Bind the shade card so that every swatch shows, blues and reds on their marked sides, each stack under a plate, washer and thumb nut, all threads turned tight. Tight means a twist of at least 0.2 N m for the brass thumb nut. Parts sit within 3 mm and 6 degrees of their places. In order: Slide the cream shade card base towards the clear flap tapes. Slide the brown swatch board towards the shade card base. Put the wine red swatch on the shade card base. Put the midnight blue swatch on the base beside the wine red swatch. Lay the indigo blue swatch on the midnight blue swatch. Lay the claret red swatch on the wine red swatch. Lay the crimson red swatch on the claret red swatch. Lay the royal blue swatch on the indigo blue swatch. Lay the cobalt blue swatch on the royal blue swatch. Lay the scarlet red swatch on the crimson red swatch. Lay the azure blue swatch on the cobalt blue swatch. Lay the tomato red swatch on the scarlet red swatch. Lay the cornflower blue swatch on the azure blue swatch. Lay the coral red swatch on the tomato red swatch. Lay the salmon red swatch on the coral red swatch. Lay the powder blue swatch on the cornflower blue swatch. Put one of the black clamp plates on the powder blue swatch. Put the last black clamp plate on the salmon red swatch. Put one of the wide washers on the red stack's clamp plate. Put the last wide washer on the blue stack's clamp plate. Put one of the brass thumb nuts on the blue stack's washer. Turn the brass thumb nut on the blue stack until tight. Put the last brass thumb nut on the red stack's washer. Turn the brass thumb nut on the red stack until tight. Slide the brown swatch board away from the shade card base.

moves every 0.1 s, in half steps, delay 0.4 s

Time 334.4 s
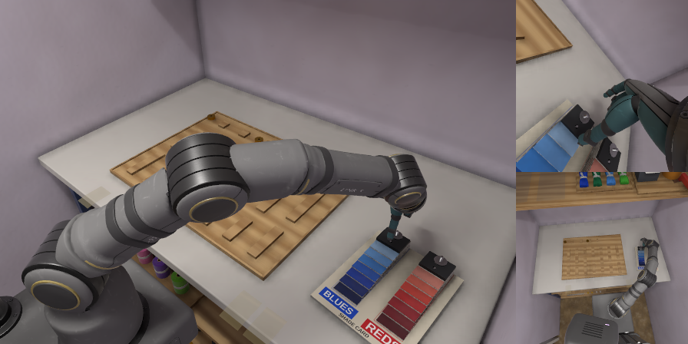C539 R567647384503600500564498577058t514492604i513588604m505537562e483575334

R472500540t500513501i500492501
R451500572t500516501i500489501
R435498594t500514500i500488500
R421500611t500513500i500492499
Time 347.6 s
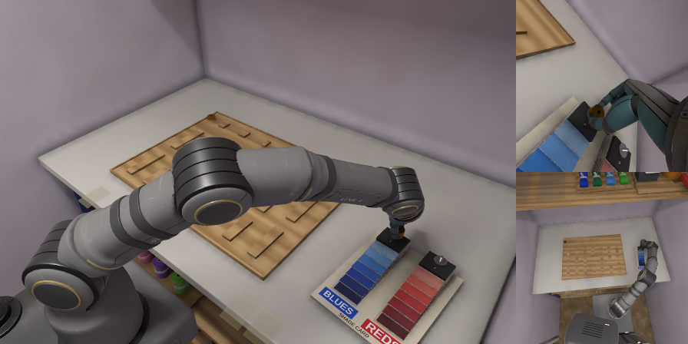C539 R567652384501600501564499577011t512523604i513555605m506538553e484577335

Rt500508498i501491498
Rt500503499i500497499
Rt500499500i500501500
Rt500499500i500501500
Rt500498500i500502500
Rt500498500i500502500
Rt500494500i500506500m500500501
Rt500495500m500499505
Rm500498506
Rm500499506
R500500500m500500505
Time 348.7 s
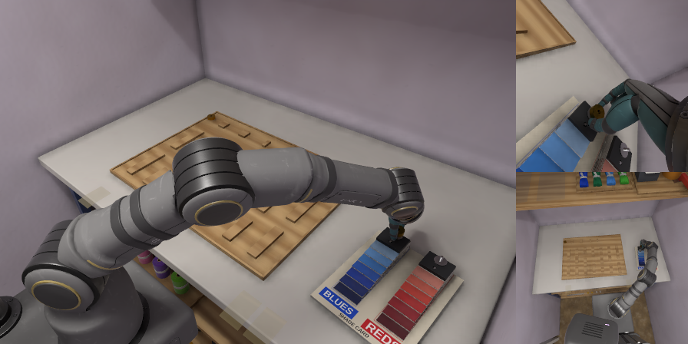C539 R567653384501600501564499577016t512520604i513558605m506538553e484577335

R494500494
R491500489499500501500m500500503
R496498479
R504498473
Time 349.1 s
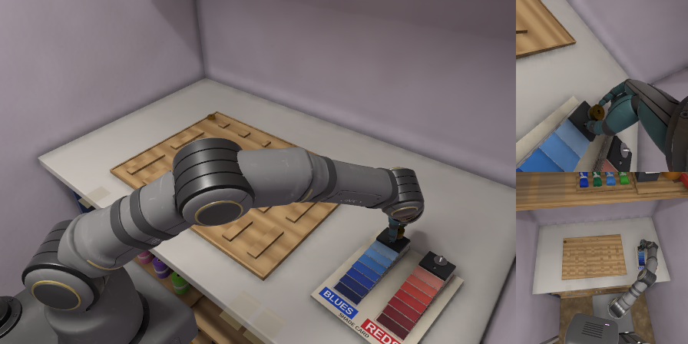C539 R567653384501600501564499577022t512515604i513563605m506536559e484577335

R504498467
R498500462
R484500465
R473500473i500495500
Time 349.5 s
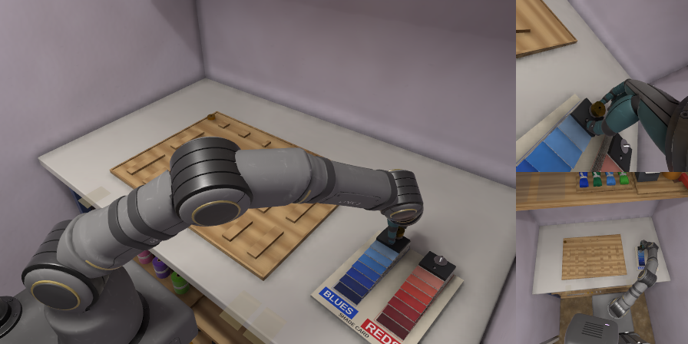C539 R566653382500600501564499577022t512515604i513564605m506536562e484576334

R466500486i501494500
R460500500499498501500i502493500
R463500517i502493500
R468500533i502495500
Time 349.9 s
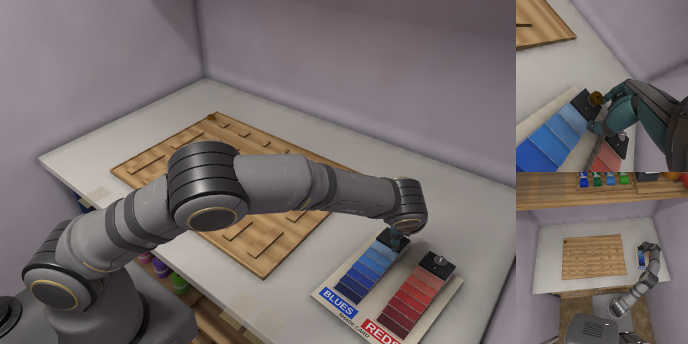C539 R566653377501600501564499577024t512515604i512568605m506536563e483576331

R485502541i502500500
R497502542i501503500
R514502537i501506500
R526500528i500508501
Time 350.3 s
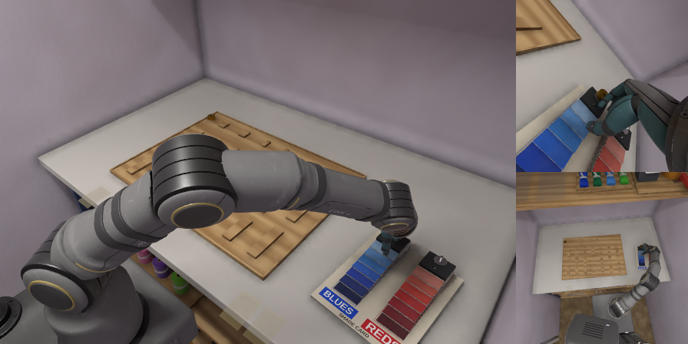C539 R560652376500600500564499577020t512515604i512559605m506536563e480572329

R535500515i499509501
R538500501i499508501
R537500486i498507500
R530500473
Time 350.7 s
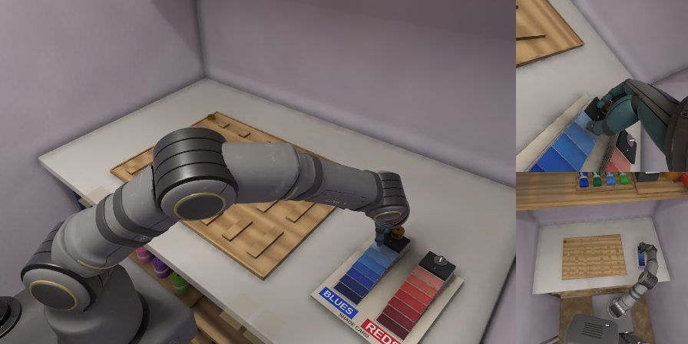C539 R560653382500600500563500577019t512515604i514557604m506536563e480572332

R514500466
R498500465i499499500
R484500468i499498500
R474500475i500497500
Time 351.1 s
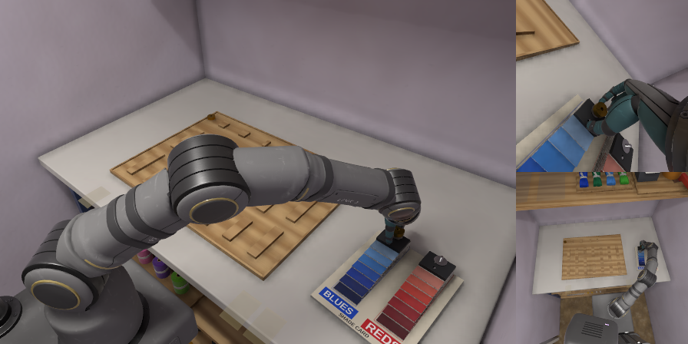C539 R565653382500600500563500577024t512515604i513567605m506536563e483576334

R467500487i501494500
R462500502i501492500
R462500519i502491500
R466500534i502493500
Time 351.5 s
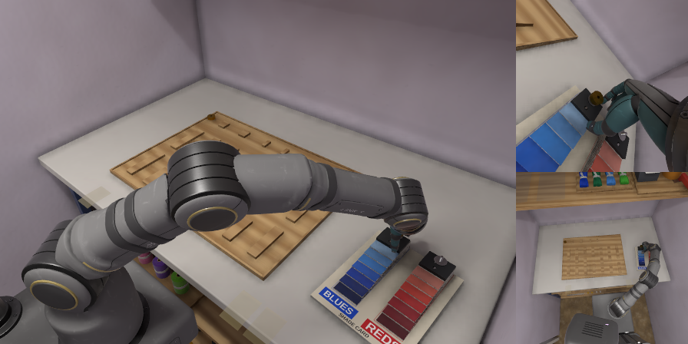C539 R565653377500600500564500577025t512515604i511570605m506536563e483576331

R482502541
R497502542i501502501
R514502537i501505501
R527502530i500507501
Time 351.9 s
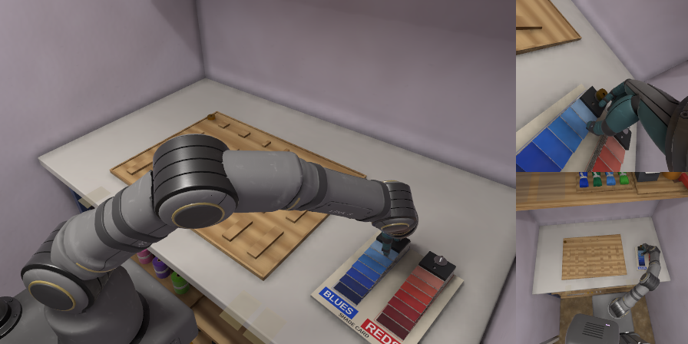C539 R561653376500600500564500577020t512515604i512560605m506536563e480572329

R535502515i500508501
R538502501i499509500
R537500486i499508500
R530500473i498506500
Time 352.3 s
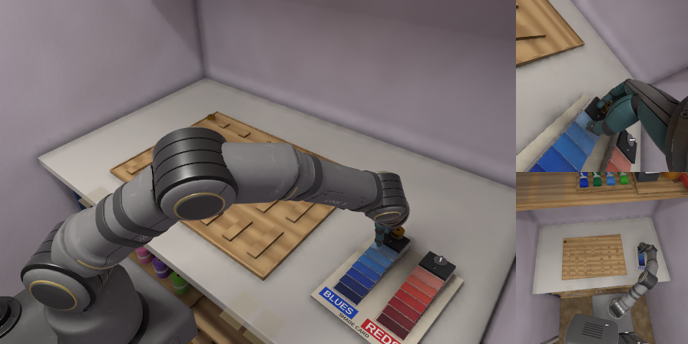C539 R560653382500600500563500577019t512515604i514557605m506536563e480572332

R515500465i498501500
R501500465
R487500468i499497500
R474500477i500496500
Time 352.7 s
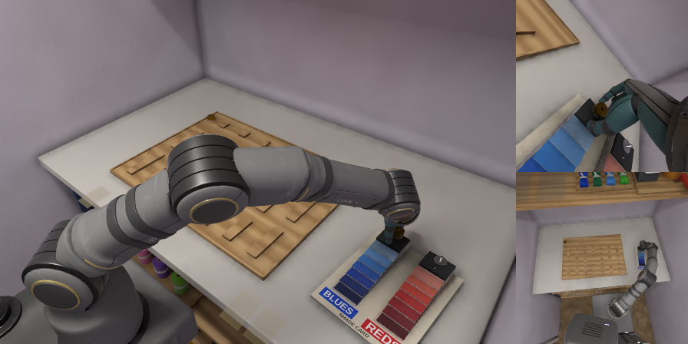C539 R565653382500600500563500577024t512515604i514567605m506536563e483576334

R466500489i500495500
R460500500i501493500
R463500517i502492500
R468500533i502494500
